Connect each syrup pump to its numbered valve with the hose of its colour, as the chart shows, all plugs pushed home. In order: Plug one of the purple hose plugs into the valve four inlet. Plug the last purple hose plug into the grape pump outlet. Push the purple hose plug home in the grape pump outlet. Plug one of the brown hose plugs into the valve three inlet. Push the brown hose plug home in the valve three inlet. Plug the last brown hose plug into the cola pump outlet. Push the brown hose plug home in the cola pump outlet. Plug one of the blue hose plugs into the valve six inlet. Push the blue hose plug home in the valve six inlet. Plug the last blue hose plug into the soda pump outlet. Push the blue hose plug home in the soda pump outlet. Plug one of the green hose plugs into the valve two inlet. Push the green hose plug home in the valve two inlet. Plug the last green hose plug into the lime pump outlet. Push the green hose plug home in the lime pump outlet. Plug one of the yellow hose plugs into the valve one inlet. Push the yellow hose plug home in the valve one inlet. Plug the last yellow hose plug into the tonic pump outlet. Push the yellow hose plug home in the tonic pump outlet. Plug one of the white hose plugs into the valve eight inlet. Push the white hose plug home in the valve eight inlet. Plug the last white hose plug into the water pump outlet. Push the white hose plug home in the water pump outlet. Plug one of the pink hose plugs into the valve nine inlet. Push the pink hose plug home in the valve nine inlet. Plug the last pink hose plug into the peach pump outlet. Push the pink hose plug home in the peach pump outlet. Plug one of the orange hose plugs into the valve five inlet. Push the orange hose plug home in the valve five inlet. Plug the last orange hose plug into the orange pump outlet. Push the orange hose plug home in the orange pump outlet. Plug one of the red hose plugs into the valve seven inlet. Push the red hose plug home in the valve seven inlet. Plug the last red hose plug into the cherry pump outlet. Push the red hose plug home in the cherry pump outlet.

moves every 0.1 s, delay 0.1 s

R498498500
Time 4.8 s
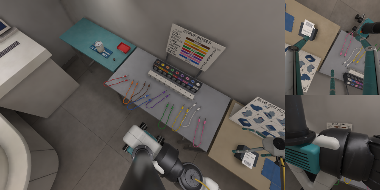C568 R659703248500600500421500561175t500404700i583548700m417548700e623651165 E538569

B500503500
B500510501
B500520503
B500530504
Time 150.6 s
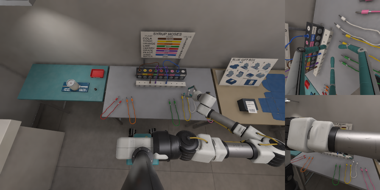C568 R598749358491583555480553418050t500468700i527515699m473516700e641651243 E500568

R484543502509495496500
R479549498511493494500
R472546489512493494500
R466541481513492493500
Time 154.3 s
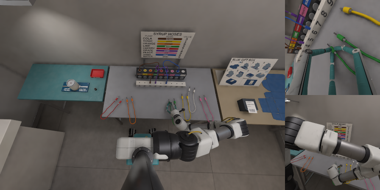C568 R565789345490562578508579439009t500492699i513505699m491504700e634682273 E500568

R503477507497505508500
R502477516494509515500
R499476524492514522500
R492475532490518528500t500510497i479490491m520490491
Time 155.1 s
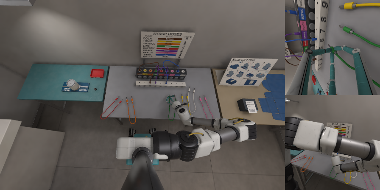C568 R562775358483569571461561431008t500493699i513505699m491504699e637673270 E500568

R471476524484524530500
R469476519483525529500
R468476514482525528500
R467477510482525527500
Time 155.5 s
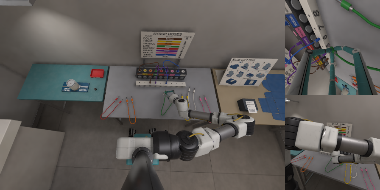C568 R551767367475574562423524441008t500493699i513505699m491504699e635673278 E500568

R466480507481526526500
R465484507480526525500t500509497i478492491
R464487508480527524500
R463490508479527523500
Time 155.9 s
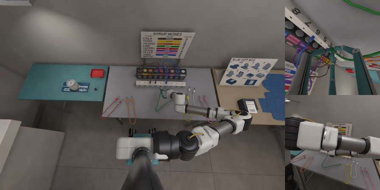C568 R541762369470578555408491462008t500493699i514504699m491505699e633673283 E500568

R462493508478528522500
R461495509478528521500e483506530
R459497510478528520500e481507531
R456498513477528520500i478494491m520490491e477510533
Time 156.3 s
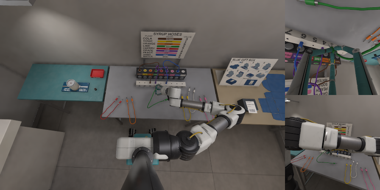C568 R528760371465582545408461498008t500493699i514504699m491505699e628676293 E500568

R452499517476529519500e473512536
R452501526479526516500e468512539
R455504538484520512500
R463507545490512507500
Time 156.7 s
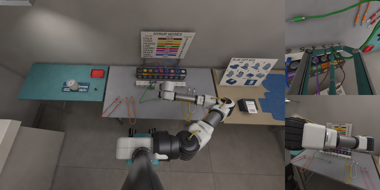C568 R513760377460584536424447538008t500493699i513505699m491505699e619680305 E500568

R473508546495506504500
R482508540
R489506531
R493503521
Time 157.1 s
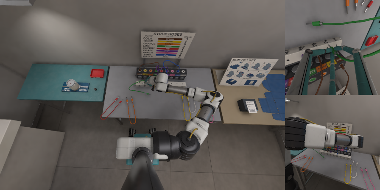C568 R504763391458585532432447551008t500493699i513505699m491504699e608682316 E500568

R496501511
Rt501508497i477494491m521491490
hold
hold
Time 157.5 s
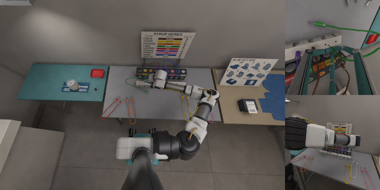C568 R502764396458585532432447551008t500493699i513505699m491504699e604683319 E500568

hold
hold
hold
R500499498
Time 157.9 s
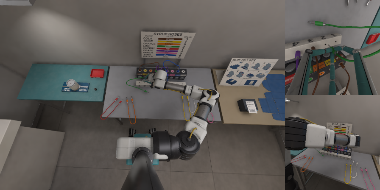C568 R502764396458585532432447551008t500493698i513506699m491504699e604683319 E500568

Rt501508498m521492491
hold
R499499499
hold
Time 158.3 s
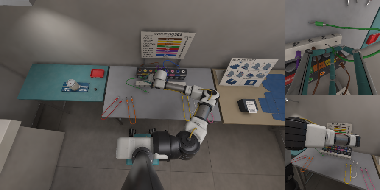C568 R502764396458585532432447551008t500493699i513506699m491504699e604683319 E500568

hold
hold
R501502501499500500500
R503504503498500501500
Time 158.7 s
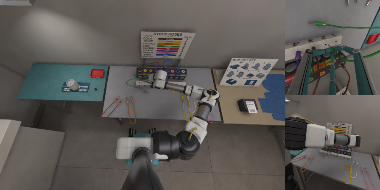C568 R502765396458585532432447551008t500493699i513506699m491505699e604683319 E500568

R505506504497500502500
R505507504
R503507503498500501500t501508497i477493490m522493490
R501507501
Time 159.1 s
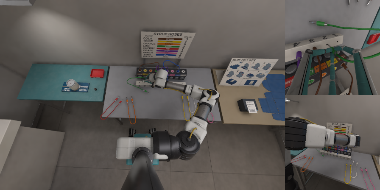C568 R504767398456585530433447552008t500493699i513506699m491505699e604683319 E500568

R499506499
R499506499
R499504499
R499502499
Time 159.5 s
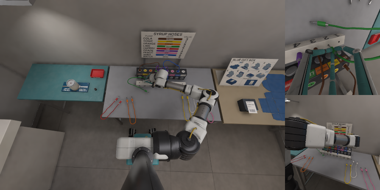C568 R504769398456585529433447553008t500493699i513506699m491505699e604684319 E500568

hold
hold
hold
hold
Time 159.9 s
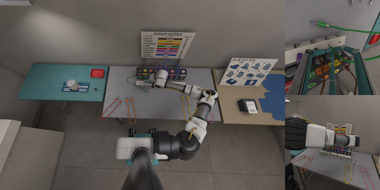C568 R504770398456585529433447553008t500493699i513506699m491505699e603684319 E500568

Rt501511496i470489486m527489487
R498500499t501511496i469488486m528489487
R498503499t501511496i469489486m529489486
R498506498t501511496i471490487m528489487
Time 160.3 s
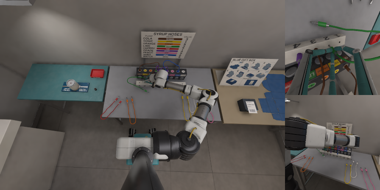C568 R504770398456585529433447553008t500494698i513506699m491505699e603684319 E500568

R499508498
R499509498
R499509498e499501500
Rt501508498i470488487
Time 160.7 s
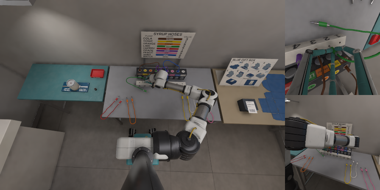C568 R504771399456585530433447552008t500495697i513507699m492507699e603685320 E500568

hold
hold
hold
hold
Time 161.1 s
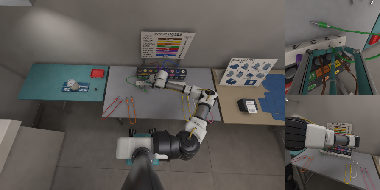C568 R504772399456584530433447552008t500496698i513508699m492507699e603685320 E500568

hold
R499503498
R499499498
R499498498
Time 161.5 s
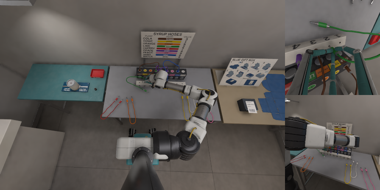C568 R504771399456584530433447552008t500496698i513508699m491507699e602685321 E500568

hold
Rt501509497i469489486
hold
hold
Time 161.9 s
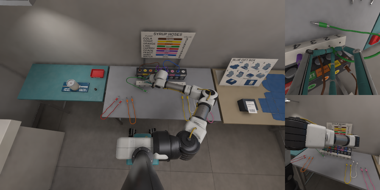C568 R504771398456585529433447553008t500495698i513507699m491506699e603684320 E500568

hold
Rt500504498i484494494m515494494
Rt500499500i500500501m500500501
Ri501500500m499500500
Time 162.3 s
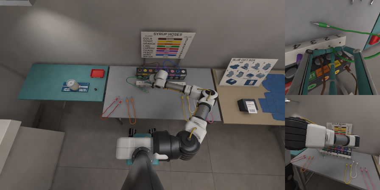C568 R504771398456585529433447553009t500494698i513507699m491506699e603684320 E500568

Rt500499500i501501500m499501500
Rt500498500i501501499m499501499
Rt500497500i502501499m498501499
Rt500487501i507504500m493504500
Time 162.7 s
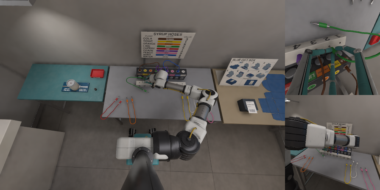C568 R504771398456585529433447553014t500492698i516508699m489508699e603684320 E500568

Rt500487501i507505500m492504500
hold
Rt500497500i501501500
R498498499498500497500i498499500
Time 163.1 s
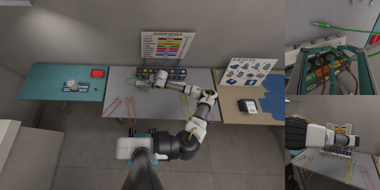C568 R504771398456585529433447553034t500479699i523513699m481512699e603684320 E500568

R495498501495500491500t500499500i497498500
R492497502492500485500
R490496503490500482500
R490496503489500481500
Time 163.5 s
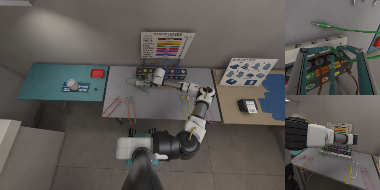C568 R503772398465591524428458555033t500478699i520511699m480512699e598683324 E500568

R490496504488500481500
R492496503490500484500
hold
R498498499
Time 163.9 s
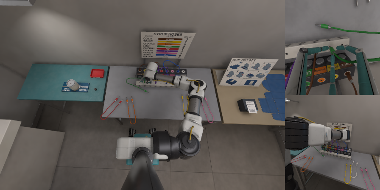C568 R502771399483598512422479559033t500478699i520511699m480512699e585678333 E500568

R500498498499500498500
hold
hold
R497499498503500494500t500502500i499500500m501499500
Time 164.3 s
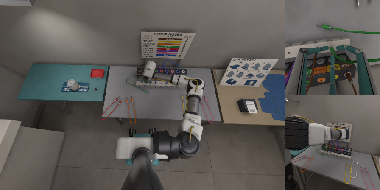C568 R502771398486598511422482559033t500478699i520511699m480512699e582677335 E500568

R495499496505500490500i498499500m502498500e487494507
R495498496505499490500t500508498i490494497m510494497
Rt500501500i498499500m502499500
Rt500506499i494497499m506496499
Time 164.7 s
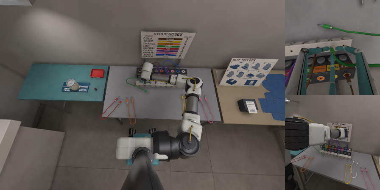C568 R502771398495599515420487558019t500483698i514508697m486508698e579675336 E500568

Rt500497501i504502502m496502502
hold
hold
Rt500504500i497498500m504498500
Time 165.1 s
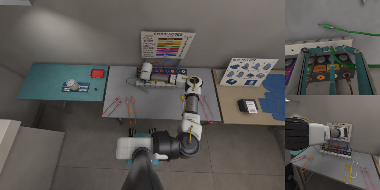C568 R502771398496599515420488558025t500481699i516509699m484509699e578674337 E500568

Rt500504500i496498500m504498500
Rt500504500i496498500m504498500
Rt500504500i496498500m504498500
Ri496498500m504498500
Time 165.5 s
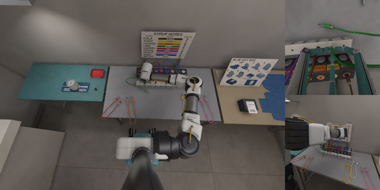C568 R502771398496599515420488558015t500486699i512507699m488507699e578674337 E500568

Rt500504500i500500501m504498500
Rt500502499i497498498m503498498
Rt500506498i491495496m508495496
Ri489494496m509494496
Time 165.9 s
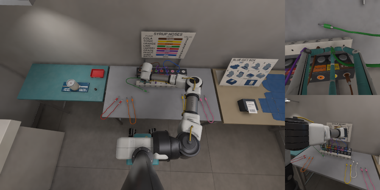C568 R502771398496599515420488558013t500487699i512507699m490506699e578674337 E500568

Rt500506498i490495497m509495497
Ri491495497
hold
Rt500506498
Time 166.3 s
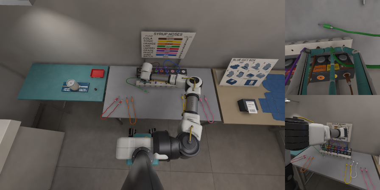C568 R502771398496599515420488558011t500488699i511506699m490506699e578674337 E500568

hold
Rt500507498i490495496m510495496
hold
Ri490494496m511494496
Ri489494496
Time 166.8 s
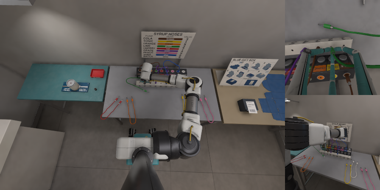C568 R502771398496599515420488558011t500488699i511506699m490506699e578674337 E500568

hold
Rt500508497
Ri488494495m512493495
R500499499500501503500
R502499499499501505500
R504499499499500507500
R504499500499500508500
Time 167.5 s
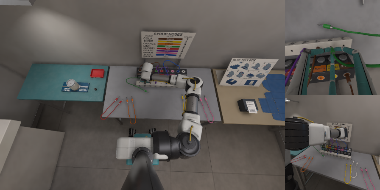C568 R503771398493599515421485559011t500488698i510506699m490506699e581675336 E500568

R504500500499500508500
R504500500499500508500
R502500499
hold
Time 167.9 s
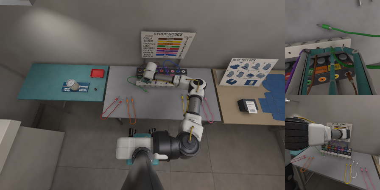C568 R503771398485598514422480559011t500488698i510506699m490506699e585676334 E500568

hold
hold
hold
hold
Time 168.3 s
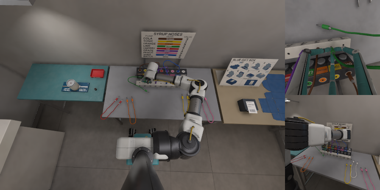C568 R504771398482598513422478559011t500488698i510506699m490506699e586676333 E500568

Rt500514495i480489492m520489491
Rt500521491i472484486m529484485
Ri471484486m529483485
R499502499m530483485
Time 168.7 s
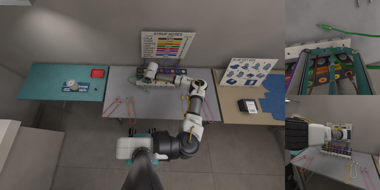C568 R504771398482598513422478559010t500489698i510506699m490506699e586676333 E500568

R499505499
R499507499
R500509499t500521492i469483484m532481483
R500508498t500520492m532480483
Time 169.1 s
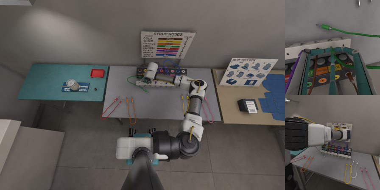C568 R503772399482597513422478559009t500490697i510506699m490507699e585677333 E500568

hold
R500503499500500500500m531481483
hold
R500502499
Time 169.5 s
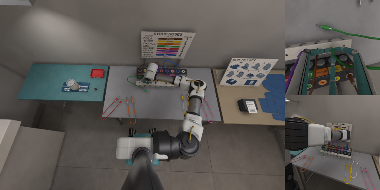C568 R503773399482597513422477559009t500491697i510506699m490506699e585678333 E500568

hold
R500504499t500523491i465481481m535478480
R499508499i464481480m536478479
R499512498
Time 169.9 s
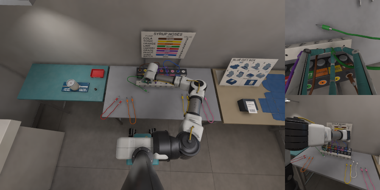C568 R503773399482597513422477559009t500491697i510506699m490506699e585678333 E500568

R499516498
R499517499
Rt500525489i466480481m535479480
R499512499
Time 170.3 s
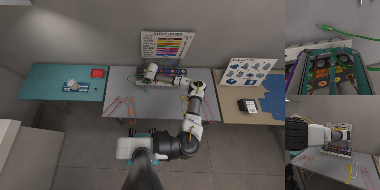C568 R503775400482597514422477559009t500491697i509506698m490506699e584679334 E500568

hold
hold
hold
hold
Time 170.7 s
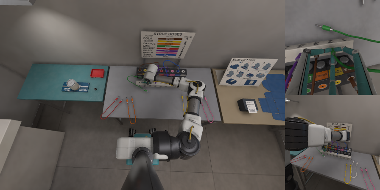C568 R503777399482597514422477559009t500491697i509506698m490506698e584680334 E500568

R499508499
R499510499
hold
hold
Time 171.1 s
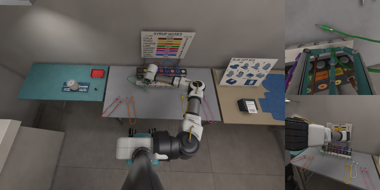C568 R503777400482597514422477559009t500491697i509506698m490506698e584680334 E500568

hold
R499505499t500513495i482490492m519489492
R499501498t500501500i500500501m500500501
R499499498t500499500i501500500m499500500
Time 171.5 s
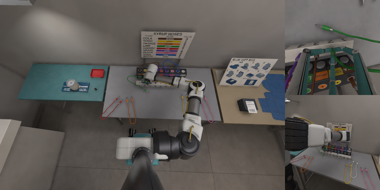C568 R503777400482597514422477559010t500490697i510506698m490507699e584680334 E500568

R499498498t500499500i501500500m499500500
R498495498t500498500i501501499m499500499
R499491498t500498500i502501500m499501500
R500484498t500489501i509505500m491505500e504491501
